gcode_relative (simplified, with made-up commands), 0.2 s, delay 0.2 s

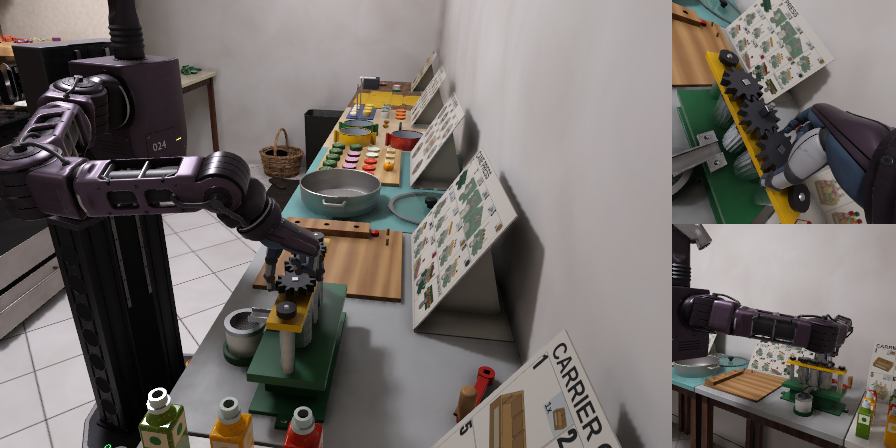R 572 -254 1019, 0 1 -100, 72 70 1, 43, tips 12 1 105, 12 77 105, 6 36 62, -8 34 55, -18 33 50. Base. Camera 863 -798 1408, -35 83 -43, 92 39 2

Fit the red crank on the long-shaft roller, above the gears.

G91 G1 X-0.4 Y0.1 Z8.7 A0.0 B0.0 C0.0 S43.2
